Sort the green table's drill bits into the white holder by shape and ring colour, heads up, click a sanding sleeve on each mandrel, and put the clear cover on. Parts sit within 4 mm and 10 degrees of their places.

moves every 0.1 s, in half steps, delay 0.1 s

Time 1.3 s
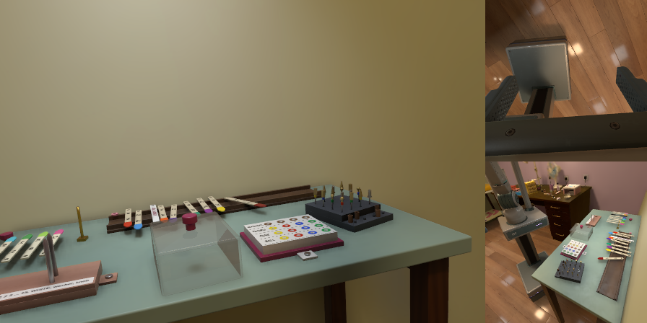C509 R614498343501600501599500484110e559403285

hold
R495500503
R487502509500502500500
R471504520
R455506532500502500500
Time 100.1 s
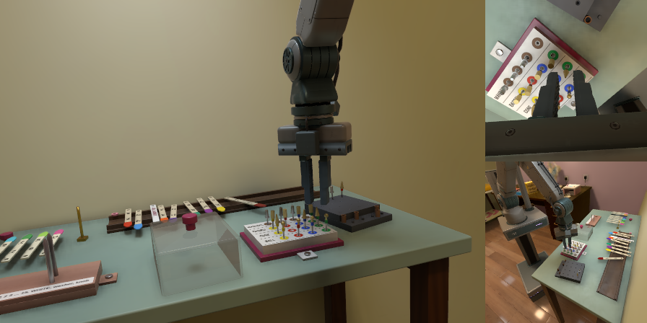C509 R527542394500600501588500452015e539425330

R542492594500486500500
R544500597500486500500
R542502596500486500500
R540504588502486500500
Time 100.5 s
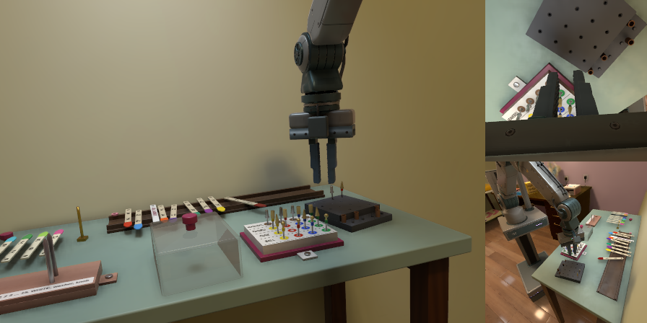C509 R535539413500600500592500461015e544434338

R531508573502486500500
R522514549
R511518526
R504512509
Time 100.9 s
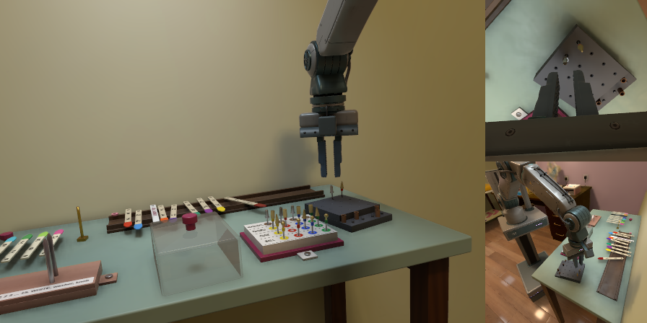C509 R541541428500600500595500469015e547447347

hold
R500500500
hold
R500502500
R500514500
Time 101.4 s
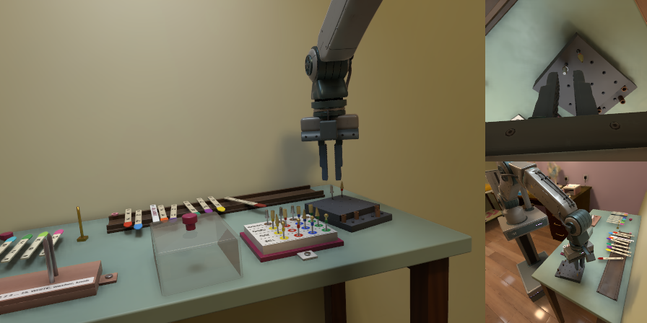C509 R542542429500600501595500469015e547449348

R500526498
R500534498
R502532498
R502522500
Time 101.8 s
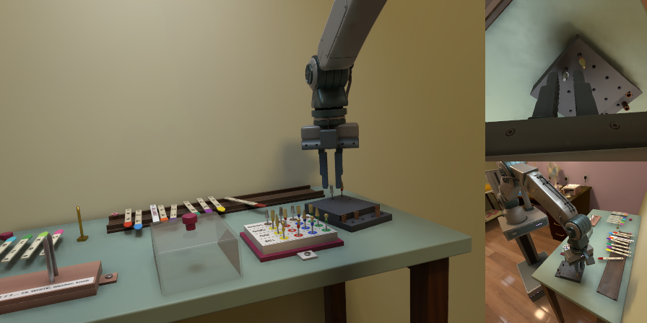C509 R542547429500600501595500469015e547450349

hold
hold
R500498500500498500485
hold
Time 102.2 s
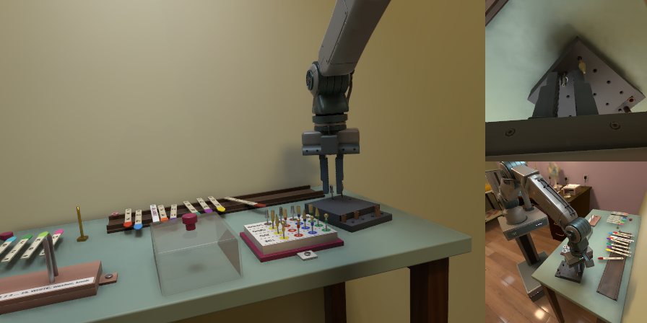C509 R542549429501600501595500469015e547452350

R500500500
hold
R500498500
R500490500
R500476500
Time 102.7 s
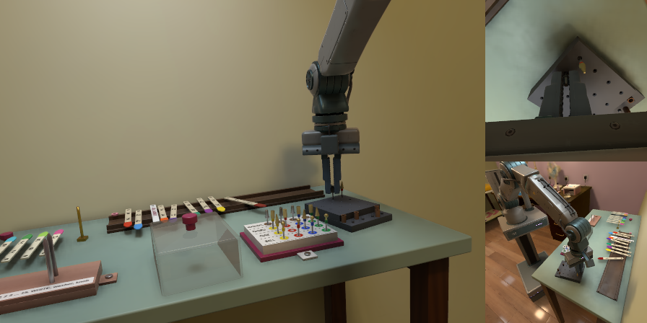C509 R542549429501600501595500470006e547452350

R500450500
R495432495500502500500
R476432470500508500500
R453448440500514500500
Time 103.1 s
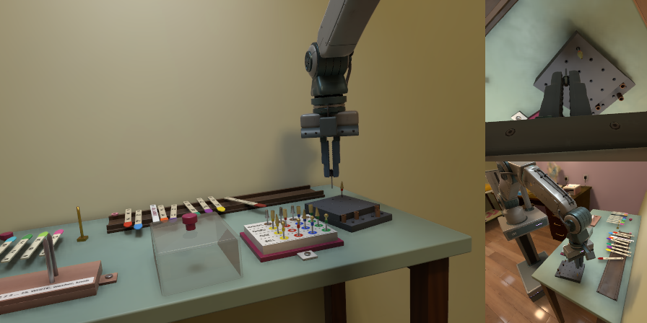C509 R541539428500600501595500469006e547447347

R436472417500520500500
R428492409498522500500e471434449
R434518418498520500500
R448534433500516500500
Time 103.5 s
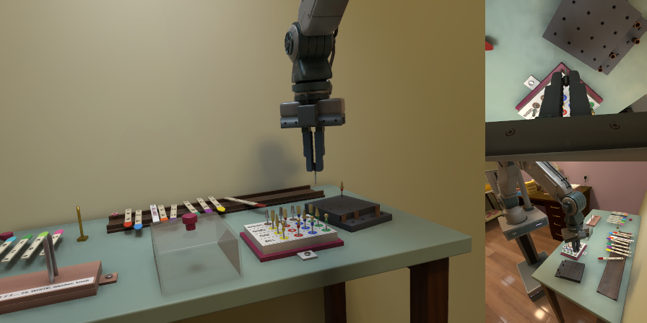C509 R528534412500600501590500456006e542433337

R472542461
R489534484
R498520498
R500508500
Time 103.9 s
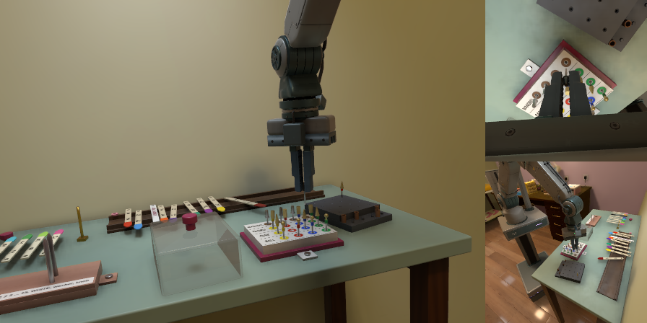C509 R523541405500600501587500452006e538430335

hold
hold
R500506500
R500512498
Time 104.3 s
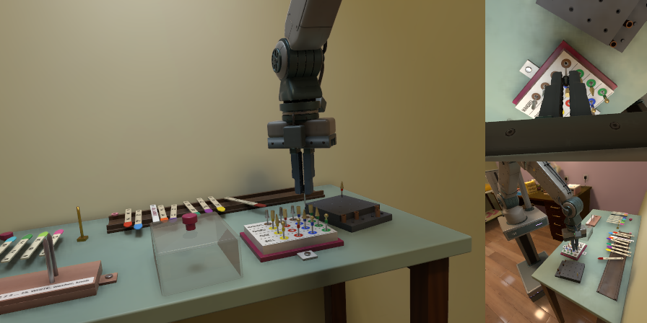C509 R523542405500600501588500452006e538431335

R500520498
R502524500
R500522500
R500518500
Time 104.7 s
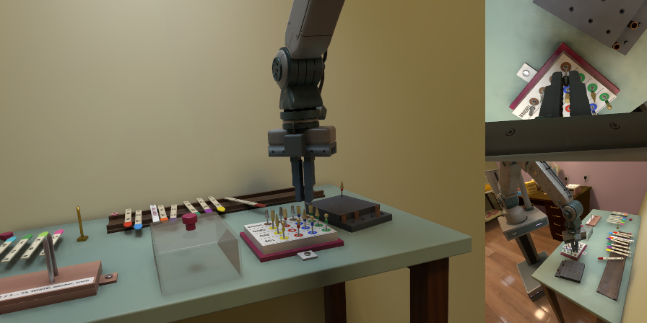C509 R523546404500600501588500452006e538432337

R500520500
R502522500
R502516500
hold
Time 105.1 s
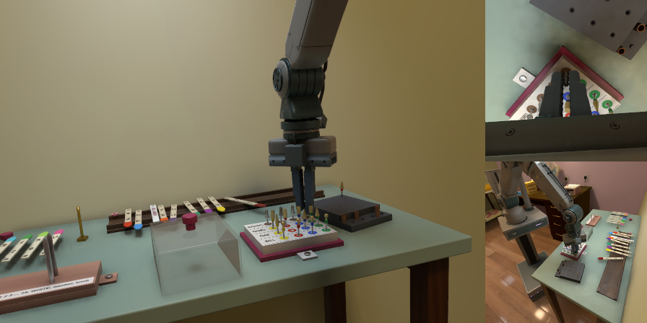C509 R523550404500600501588500452007e537434338

hold
hold
R500500500498502500510
R500500500500502500509
R500500500500500500500
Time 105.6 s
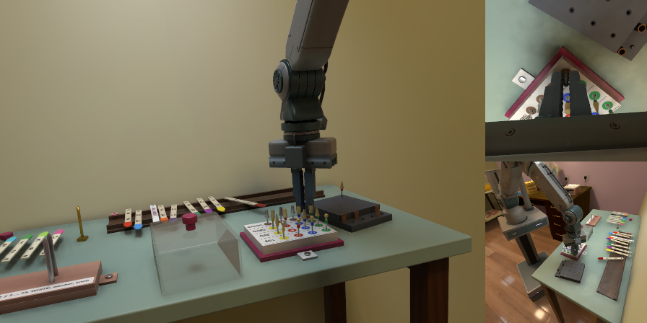C509 R523550404500600501587500451014e537435339

hold
R500496500
R500490500
R500478500
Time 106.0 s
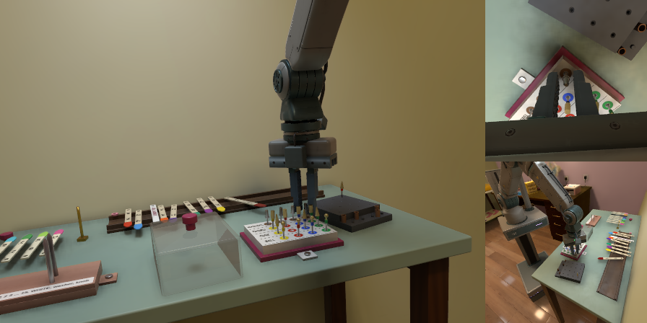C509 R523550404500600501587500451016e537435339

R500462500
R511454512500498500500
R529454533500492500500
R550466555500488500500
